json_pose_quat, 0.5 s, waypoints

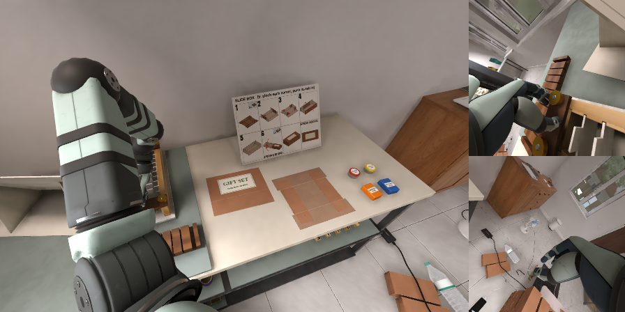R 690 -420 212, 9 -5 -100, 89 -44 10, 6, tips 13 26 105, 13 52 106, 5 37 62, -8 34 55. L 171 517 114, -1 -1 -100, 86 52 -1, 34, tips 10 -18 104, 19 -67 106, 6 -63 105, -8 -34 55. Base. Head 42 45. Camera 117 53 682, 52 48 -71, 67 -74 0
{"right": {"position": [0.690, -0.420, 0.212], "rotation": [0.042, 0.849, 0.526, 0.024], "gripper": 0.006, "thumb": [0.013, 0.026, 0.105], "index": [0.013, 0.052, 0.106], "middle": [0.005, 0.037, 0.062], "ring": [-0.008, 0.034, 0.055]}, "left": {"position": [0.171, 0.517, 0.114], "rotation": [0.000, -0.491, -0.871, 0.008], "gripper": 0.034, "thumb": [0.010, -0.018, 0.104], "index": [0.019, -0.067, 0.106], "middle": [0.006, -0.063, 0.105], "ring": [-0.008, -0.034, 0.055]}, "base": [0.000, 0.000, 0.000], "head": [0.741, 0.783]}

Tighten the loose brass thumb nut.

{"right": {"position": [0.688, -0.417, 0.214], "rotation": [0.043, 0.849, 0.526, 0.024], "thumb": [0.012, 0.025, 0.104], "index": [0.013, 0.053, 0.105]}, "left": {"position": [0.153, 0.540, 0.112], "rotation": [-0.001, -0.492, -0.871, 0.006], "thumb": [0.013, -0.015, 0.104], "index": [0.020, -0.061, 0.106], "middle": [0.005, -0.062, 0.106]}, "base": [0.000, 0.000, 0.001], "head": [0.739, 0.784]}
